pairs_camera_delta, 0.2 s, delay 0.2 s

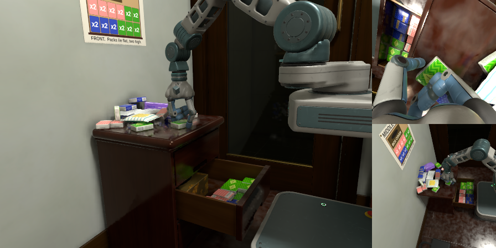R -18 -6 990, 4 97 23, -63 -15 76, 63, tips 0 -41 157, -23 0 97, 0 41 157, 15 0 129. Base. Camera 793, -4 -97 -23

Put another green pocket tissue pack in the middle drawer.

position x=+0 y=+0 z=+0 grip=-23 thumb thumb_x=+0 thumb_y=+15 thumb_z=+0 index index_x=-1 index_y=+0 index_z=+1 middle middle_x=+0 middle_y=-9 middle_z=+1 ring ring_x=+3 ring_y=+0 ring_z=-3 | base forward=+0 left=+0 turn_left=+0.0
